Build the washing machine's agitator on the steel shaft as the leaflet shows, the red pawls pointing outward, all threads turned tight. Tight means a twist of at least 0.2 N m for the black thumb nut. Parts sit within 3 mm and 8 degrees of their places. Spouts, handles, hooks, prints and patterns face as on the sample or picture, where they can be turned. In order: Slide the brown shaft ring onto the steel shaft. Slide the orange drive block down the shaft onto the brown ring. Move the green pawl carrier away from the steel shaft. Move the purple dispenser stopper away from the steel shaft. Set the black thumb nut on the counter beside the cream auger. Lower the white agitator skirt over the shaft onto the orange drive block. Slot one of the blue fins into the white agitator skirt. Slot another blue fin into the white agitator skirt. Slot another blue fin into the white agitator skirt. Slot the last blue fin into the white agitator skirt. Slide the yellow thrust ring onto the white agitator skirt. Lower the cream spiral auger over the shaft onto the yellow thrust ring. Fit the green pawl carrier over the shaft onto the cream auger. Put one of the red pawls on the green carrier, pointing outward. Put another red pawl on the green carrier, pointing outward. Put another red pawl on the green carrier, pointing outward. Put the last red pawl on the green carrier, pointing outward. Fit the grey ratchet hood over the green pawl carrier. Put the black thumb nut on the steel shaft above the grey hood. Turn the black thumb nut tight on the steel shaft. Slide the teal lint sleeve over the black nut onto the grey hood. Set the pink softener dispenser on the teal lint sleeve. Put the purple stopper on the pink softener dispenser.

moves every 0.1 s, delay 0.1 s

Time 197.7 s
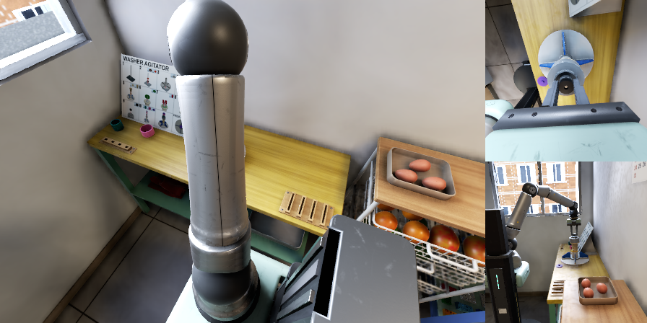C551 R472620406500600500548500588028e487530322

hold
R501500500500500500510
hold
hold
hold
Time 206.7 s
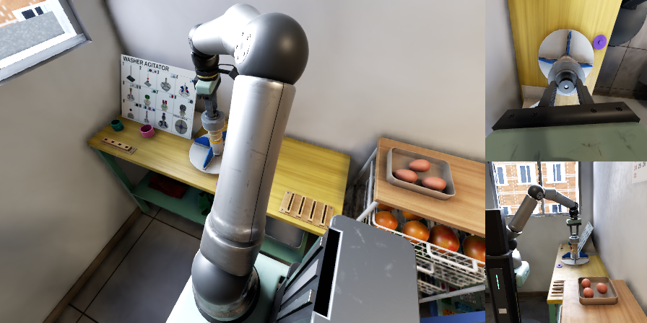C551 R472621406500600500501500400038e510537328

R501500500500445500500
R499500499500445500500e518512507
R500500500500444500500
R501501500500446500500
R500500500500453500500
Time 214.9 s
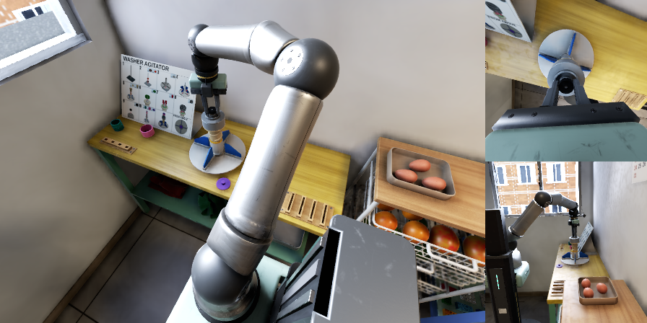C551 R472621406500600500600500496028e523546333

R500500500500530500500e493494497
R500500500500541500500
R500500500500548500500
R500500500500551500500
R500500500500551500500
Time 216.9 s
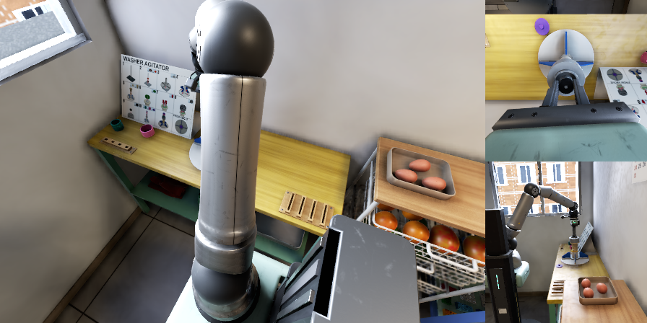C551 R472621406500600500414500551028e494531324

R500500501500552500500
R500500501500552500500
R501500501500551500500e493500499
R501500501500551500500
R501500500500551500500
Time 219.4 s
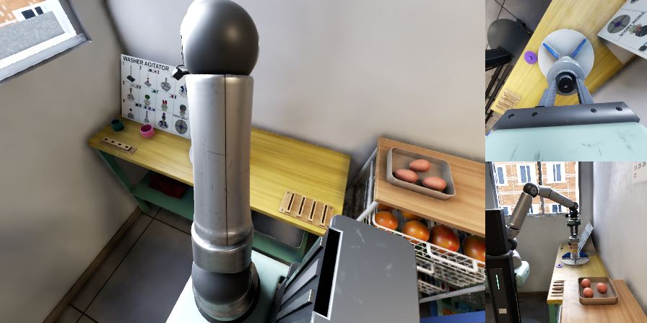C551 R472621406500600500455500589038e491531323

R500500500500445500500
R500500500500445500500e512502503
R500500500500445500500
R500500500500445500500
R499500500500446500500e513504503
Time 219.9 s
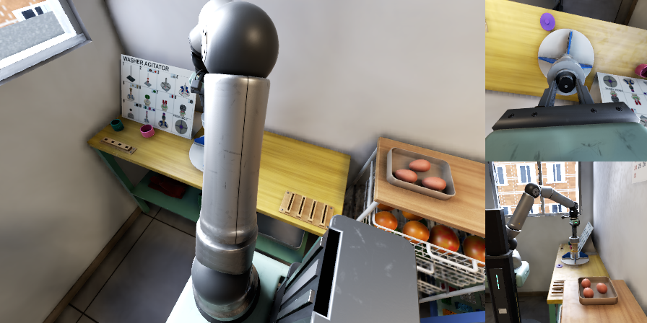C551 R472621406500600500400500506038e497532325

R500500500500446500500
R501501500500446500500
R500500500500445500500e514505504
R500500500500445500500
R500500500500446500500
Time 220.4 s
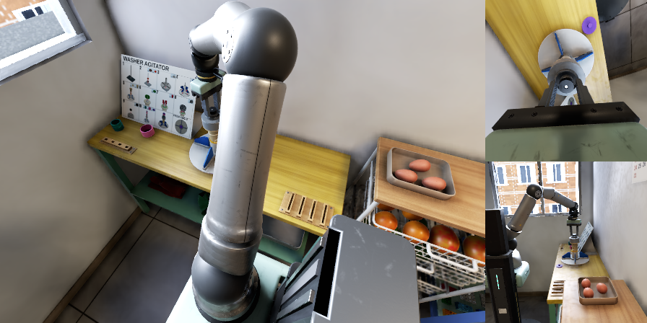C551 R472621406500600500453500412038e506535327

R499500499500446500500e516507505
R500500500500445500500
R501501500500445500500
R500500500500447500500e518510506
R500500500500454500500
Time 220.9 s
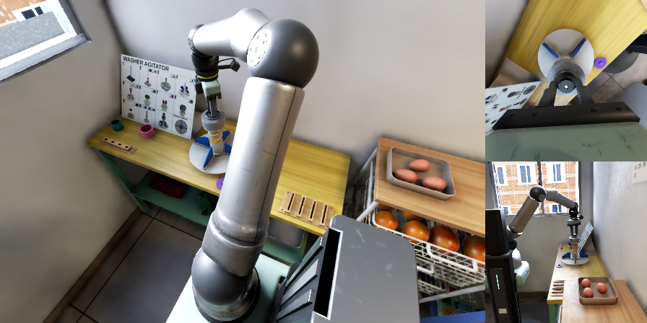C551 R472621406500600500553500415038e515540330

R500500500500463500484
R500500500500479500500
hold
hold
hold
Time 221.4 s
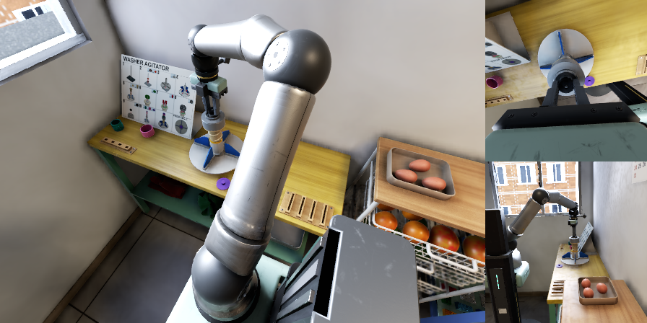C551 R472621406500600500584500446028e518542331

R500501501500500500493
R500501501500500500504
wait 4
R500501501501515500500
R500501501501532500500
R500501500500544500500e488492495
R500501500500551500500
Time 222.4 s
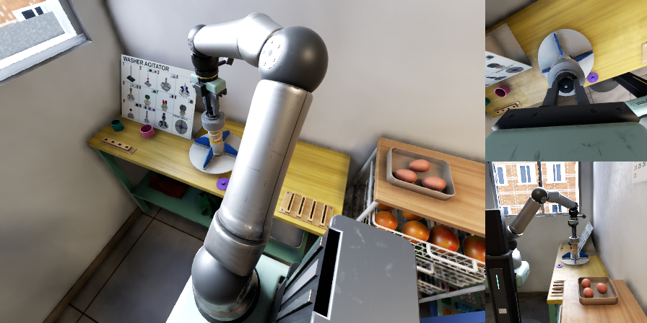C551 R472621406500600500570500429028e516540330

R500501500500554500500
R500501500500555500500
R500501500500555500500e485494495
R500501500500552500500
R500501500500540500500
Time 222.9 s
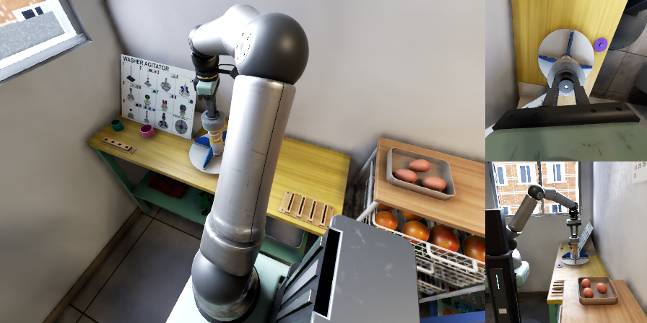C551 R472621406500600500477500403028e507535327

R500500500500485500500
hold
hold
hold
hold
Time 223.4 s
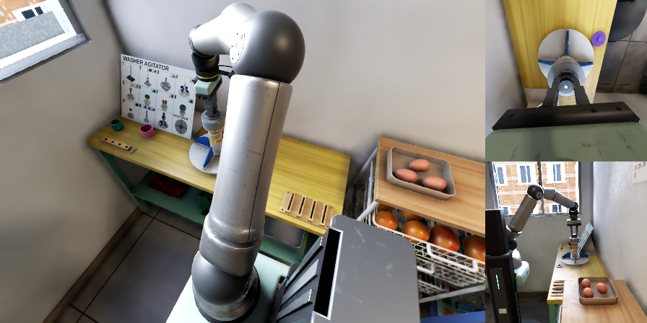C551 R472621406499600500471500404028e506535327

R499500500500508500500
R499500500500514500500
R500500500500511500500
hold
R500500500
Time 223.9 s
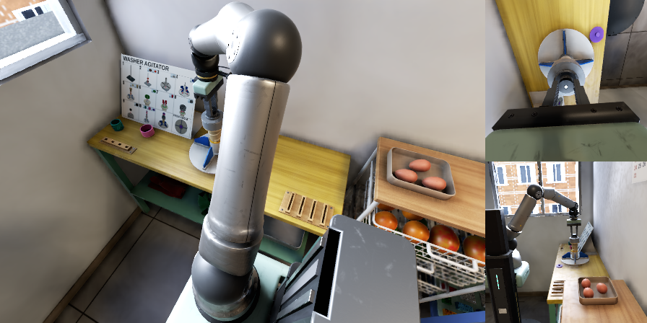C551 R472621406499600500459500409028e505535326

R500500500500502500500
hold
hold
R500500500500509500500e501500500
R500500500500515500500
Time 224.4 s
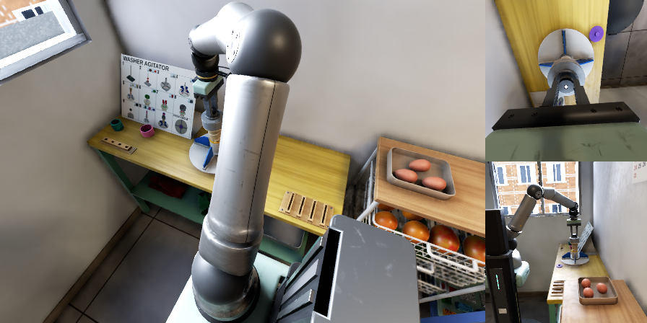C551 R472621406499600500454500411029e505535326

R500500500500511500500
hold
hold
R500500500500509500500
R500500500500515500500
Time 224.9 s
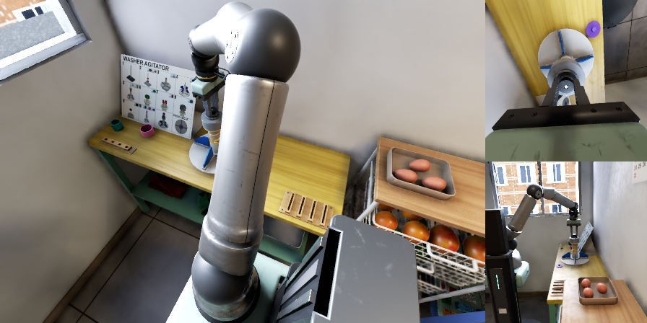C551 R472621406500600500445500416029e504534326

R500500500500511500500
hold
hold
R500500500500500500516
hold
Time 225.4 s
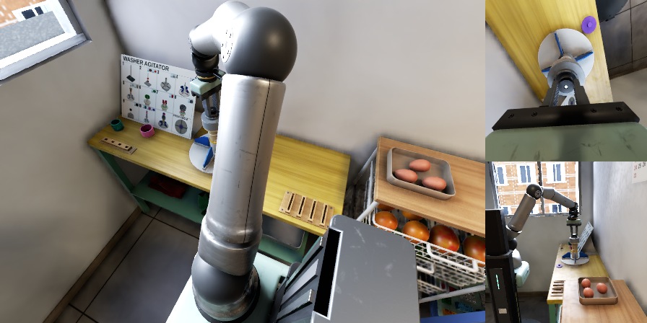C551 R472621406500600500435500424030e503534326

hold
hold
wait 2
R500500500500507500500
R500500500500513500460
R500500500500510500460
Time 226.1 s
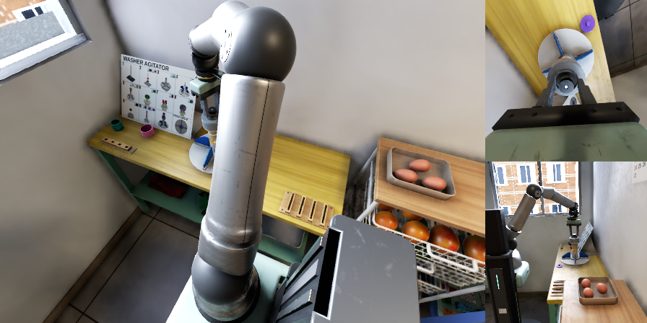C551 R472621406500600500428500431036e502534326

R500500500500503500464
hold
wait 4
R500500500500508500500
R500500500500515500500
R500500500500512500500
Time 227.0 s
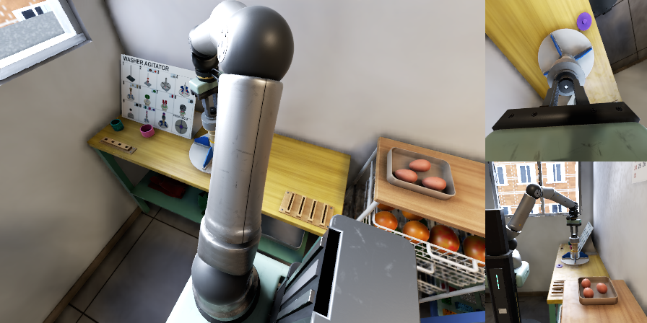C551 R472621406500600500421500438028e501533325

hold
hold
R500500500500502500517
hold
hold
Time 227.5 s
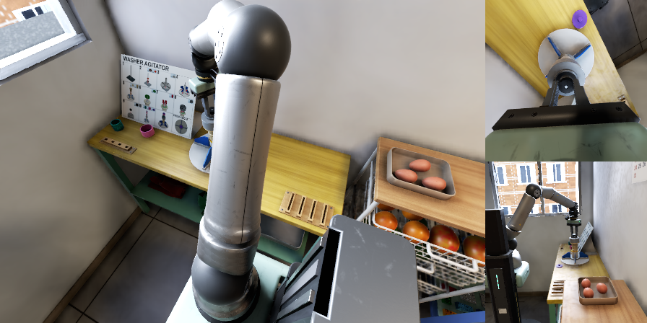C551 R472621406500600500417500444045e501533325

hold
hold
hold
R500491500
R499481500
R493477502
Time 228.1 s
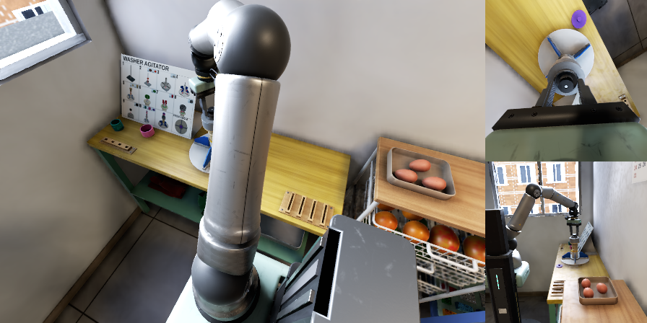C551 R472620406500600500417500445045e501533325

R486479505502500501500e498500500
R475490509503499502500
R465503512504499503500
R453514517506500505500
R448517519508500506500
